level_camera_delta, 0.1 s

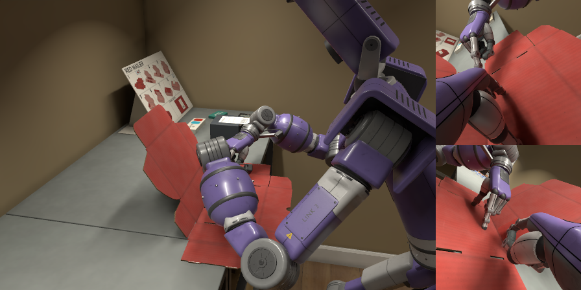R 36 562 1154, -28 91 -30, -62 -41 -66, 0, tips 32 78 95, 29 108 122, 5 41 64, -10 38 58. L 16 573 989, 0 100 1, -11 1 -99, 72, tips 15 13 122, 15 -105 124, 6 -44 75, -10 -41 66. Base. Camera 1385, 0 37 93, 100 0 0

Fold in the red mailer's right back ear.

R491507489499509500501t500500500i501502499m500500501r500500500 L500510499499500499497t503496502i500495498m500500500r500500500 B500500500
